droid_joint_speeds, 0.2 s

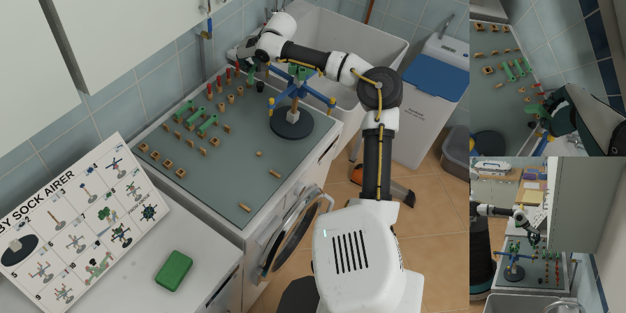R joints -5 126 78 113 -49 -13, 496 -645 1104, -7 -36 -93, 100 1 -8, 10, tips 15 33 124, 24 57 126, 6 58 125, -10 43 55, -22 41 51. Torso joints 232. Base. Camera 166 278 1901, 24 -57 -79, -92 -39 0

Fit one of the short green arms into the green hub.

[0.10, 0.02, -0.64, 0.67, -0.35, -1.06, 1.00, 0.000, 0.000, 0.000, 0.000, 0.000, 0.000, 0.000, 0.000, 0.000, 0.000, 0.000, 0.000, 0.000, 0.000, 0.000, 0.000, 0.000, 0.000, 0.00]
